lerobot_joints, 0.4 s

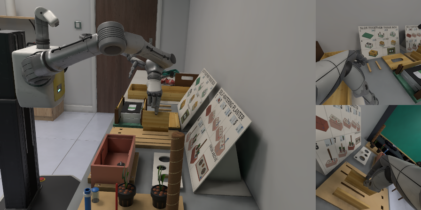R joints 110 49 -111 85 -85 102 -36, 614 -253 134, 0 -7 -100, -11 -99 7, 0, tips 17 43 134, 19 59 135, 7 48 68, -11 46 61. L joints 52 98 -57 109 -55 35 -166, 554 301 177, -6 -58 -81, -99 12 0, 104, tips 8 13 132, 25 -114 134, 7 -114 134, -11 -116 130. Torso joints 572. Base. Camera 492 -1413 539, 11 95 -30, 99 -9 5
{"right_j1.pos": 109.9, "right_j2.pos": 49.1, "right_j3.pos": -111.1, "right_j4.pos": 84.7, "right_j5.pos": -84.9, "right_j6.pos": 102.0, "right_j7.pos": -36.3, "right_grip.pos": 0, "right_thumb_x.pos": 17.4, "right_thumb_y.pos": 43.3, "right_thumb_z.pos": 133.5, "right_index_x.pos": 18.5, "right_index_y.pos": 59.0, "right_index_z.pos": 134.9, "right_middle_x.pos": 7.1, "right_middle_y.pos": 48.3, "right_middle_z.pos": 68.3, "right_ring_x.pos": -10.6, "right_ring_y.pos": 45.5, "right_ring_z.pos": 60.7, "left_j1.pos": 52.1, "left_j2.pos": 98.0, "left_j3.pos": -57.2, "left_j4.pos": 108.7, "left_j5.pos": -54.8, "left_j6.pos": 34.7, "left_j7.pos": -165.7, "left_grip.pos": 100, "left_thumb_x.pos": 8.5, "left_thumb_y.pos": 12.8, "left_thumb_z.pos": 131.5, "left_index_x.pos": 25.2, "left_index_y.pos": -114.1, "left_index_z.pos": 133.6, "left_middle_x.pos": 6.6, "left_middle_y.pos": -114.5, "left_middle_z.pos": 134.2, "left_ring_x.pos": -10.9, "left_ring_y.pos": -115.6, "left_ring_z.pos": 130.4, "t1.pos": 571.6, "forward.pos": 0.0, "left.pos": 0.0, "turn_left.pos": 0.0}

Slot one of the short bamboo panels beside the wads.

{"right_j1.pos": 119.6, "right_j2.pos": 49.4, "right_j3.pos": -116.1, "right_j4.pos": 88.6, "right_j5.pos": -77.5, "right_j6.pos": 102.7, "right_j7.pos": -35.8, "right_grip.pos": 0, "right_thumb_x.pos": 21.4, "right_thumb_y.pos": 71.3, "right_thumb_z.pos": 120.5, "right_index_x.pos": 23.4, "right_index_y.pos": 32.1, "right_index_z.pos": 120.5, "right_middle_x.pos": 7.1, "right_middle_y.pos": 48.5, "right_middle_z.pos": 67.4, "right_ring_x.pos": -10.6, "right_ring_y.pos": 46.6, "right_ring_z.pos": 60.6, "left_j1.pos": 52.1, "left_j2.pos": 98.0, "left_j3.pos": -57.2, "left_j4.pos": 108.7, "left_j5.pos": -54.9, "left_j6.pos": 34.6, "left_j7.pos": -165.7, "left_grip.pos": 100, "left_thumb_x.pos": 8.7, "left_thumb_y.pos": 12.7, "left_thumb_z.pos": 131.6, "left_index_x.pos": 25.1, "left_index_y.pos": -114.1, "left_index_z.pos": 133.6, "left_middle_x.pos": 6.6, "left_middle_y.pos": -114.6, "left_middle_z.pos": 134.2, "left_ring_x.pos": -10.9, "left_ring_y.pos": -115.8, "left_ring_z.pos": 130.3, "t1.pos": 571.9, "forward.pos": 0.0, "left.pos": 0.0, "turn_left.pos": 0.0}
